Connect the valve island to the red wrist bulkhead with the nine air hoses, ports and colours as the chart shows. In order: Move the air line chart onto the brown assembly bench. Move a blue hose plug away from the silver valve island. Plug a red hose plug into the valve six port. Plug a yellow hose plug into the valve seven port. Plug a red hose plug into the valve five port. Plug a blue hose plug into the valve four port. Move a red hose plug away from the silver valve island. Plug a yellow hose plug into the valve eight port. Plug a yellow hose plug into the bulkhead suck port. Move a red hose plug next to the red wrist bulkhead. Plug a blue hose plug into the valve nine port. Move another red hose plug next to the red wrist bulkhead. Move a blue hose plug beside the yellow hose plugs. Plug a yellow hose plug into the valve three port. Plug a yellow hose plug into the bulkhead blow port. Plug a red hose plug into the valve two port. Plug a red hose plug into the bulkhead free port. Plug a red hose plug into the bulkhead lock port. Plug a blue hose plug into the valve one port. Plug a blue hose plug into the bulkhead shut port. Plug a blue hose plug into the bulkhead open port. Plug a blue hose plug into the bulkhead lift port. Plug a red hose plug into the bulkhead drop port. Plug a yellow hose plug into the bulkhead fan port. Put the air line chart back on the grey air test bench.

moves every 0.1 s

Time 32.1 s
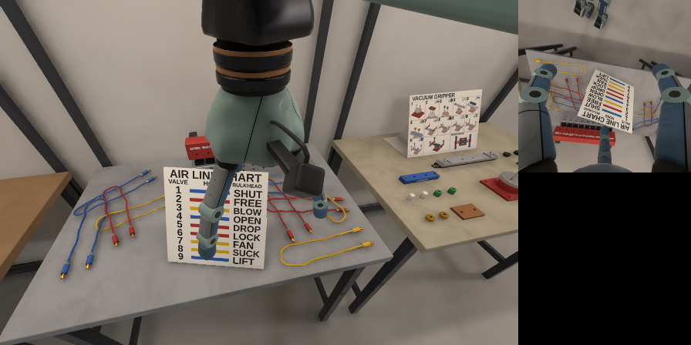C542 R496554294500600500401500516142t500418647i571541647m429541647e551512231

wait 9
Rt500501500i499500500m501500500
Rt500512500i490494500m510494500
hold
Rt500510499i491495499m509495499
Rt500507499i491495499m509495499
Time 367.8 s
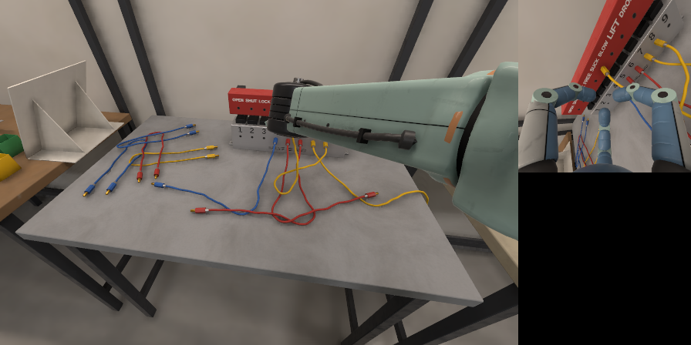C542 R519566383515544589493590457028t500478633i519511633m481511633e543519249

R500474500e497477498
R500474500e498478498
R500476500e498479498
R500478500e498479499
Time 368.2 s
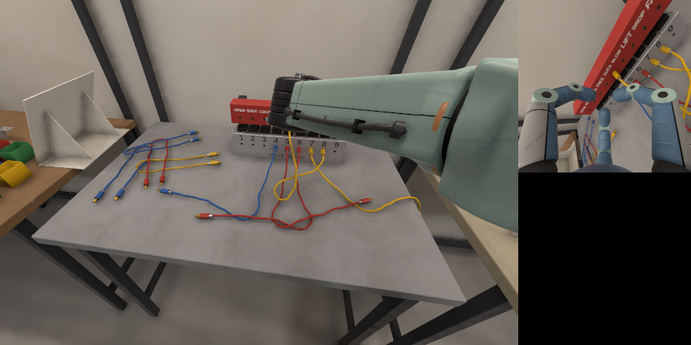C542 R520565386515544589493590457028t500478633i519511633m481511633e542518251

R500481500e498480500
R500482501e498480500
R500480501e498480500
R500479501e499480500
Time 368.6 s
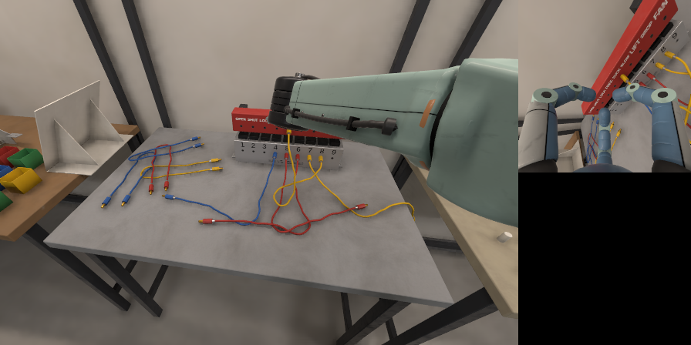C542 R520565388515544589493590457028t500478633i519511633m481511633e541518253

R500479500e499480500
R500481500e499480500
R500480500e499480500
R500479501e499480500
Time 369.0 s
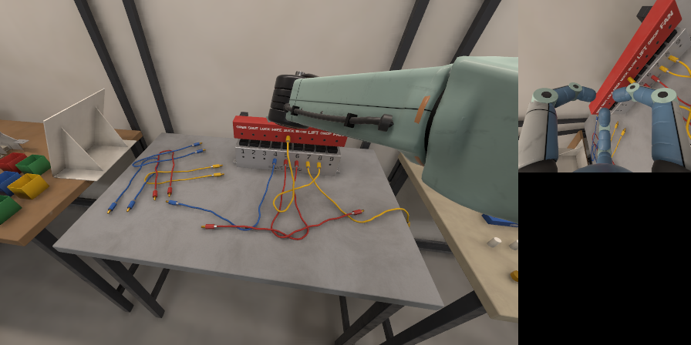C542 R520565389515544589493590457028t500478633i519511633m481511633e541518254

R500478501e500480500
R500480500e500480500
R500480500e500479500
R500479500e500478500
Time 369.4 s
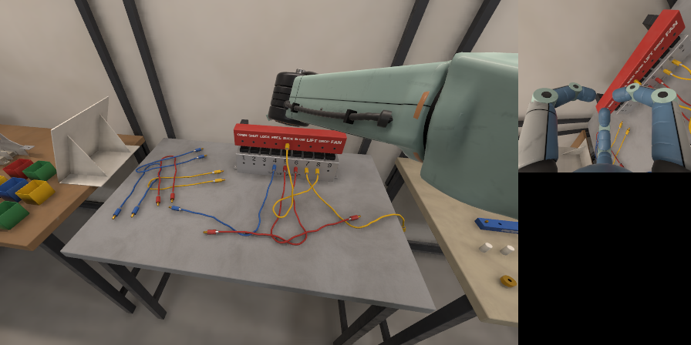C542 R520564390515544589493590457028t500478633i519511633m481511633e541519255

R500478500e500478500
R500480500e500478500
R500481501e499478501
R500479501e499476501
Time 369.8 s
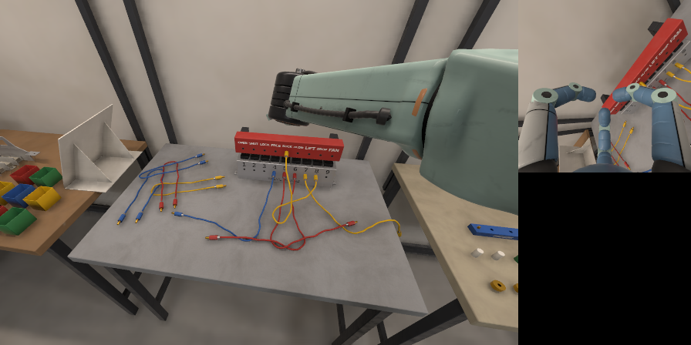C542 R520564390515543589493590457028t500478633i519511633m481511633e541519256

R500482500e499475501
R500487500e499475502
R500491500e499479502
R500497500e499489501
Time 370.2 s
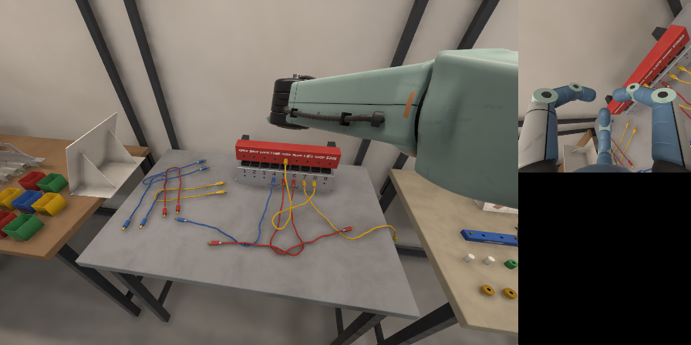C542 R521567391515543589493590457028t500478633i519511633m481511633e540518257

R500501499
hold
hold
hold
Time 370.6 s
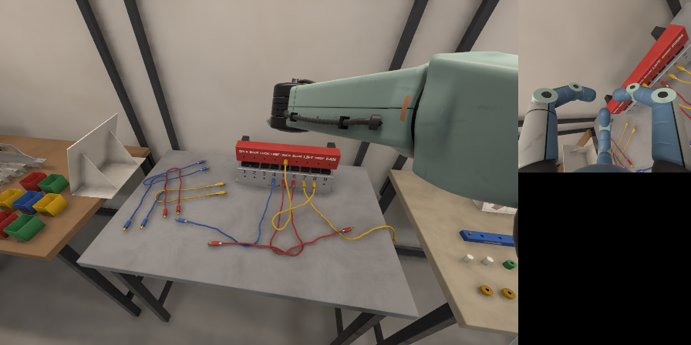C542 R521568391515544589493590457028t500478633i519511633m481511633e540518257

hold
hold
B501502500
B501505500
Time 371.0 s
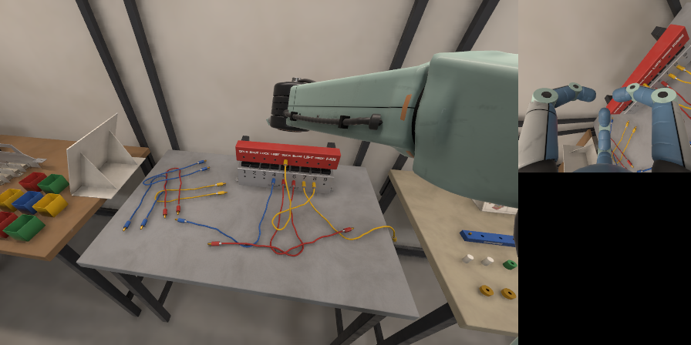C542 R521568391515544589493590457028t500478633i519511633m481511633e540518257

B502507500
B503510500
B504512500
B504514500
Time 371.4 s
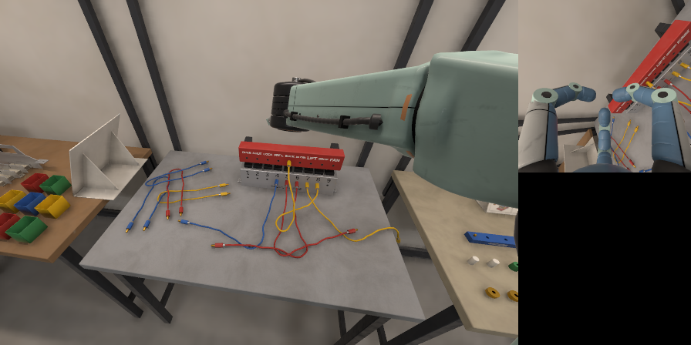C542 R521568391514544589493590457028t500478633i519511633m481511633e539518257

B505517500
B506519500
B507521500
B507524500
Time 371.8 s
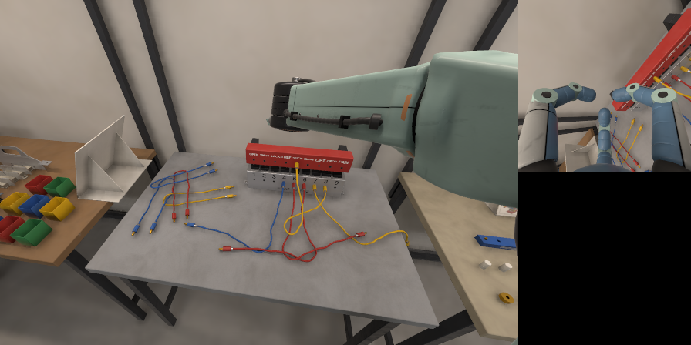C542 R521568391515544589493590457028t500478633i519511633m481511633e539518258

B508526500
B508527500
B509529501
B509531501
